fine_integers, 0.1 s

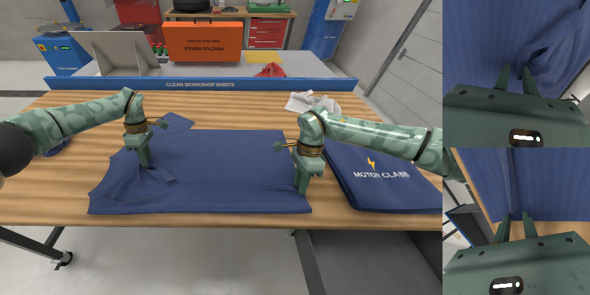R 464 -249 849, -33 -1 -94, 94 0 -33, 26. L 571 268 849, -23 0 -97, -97 1 23, 26. Base. Head 0 46. Camera 163 0 1333, 70 0 -72, 0 -100 0
46373,-24923,84851,-20392,-20387,3568,2579,57071,26836,84867,20859,-21013,-2442,2628,0,0,0,-2,7988

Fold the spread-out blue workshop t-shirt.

48693,-24913,84700,-21181,-21178,2194,2579,59108,26738,84798,21515,-21684,-1200,2628,5,-1,0,4,7986
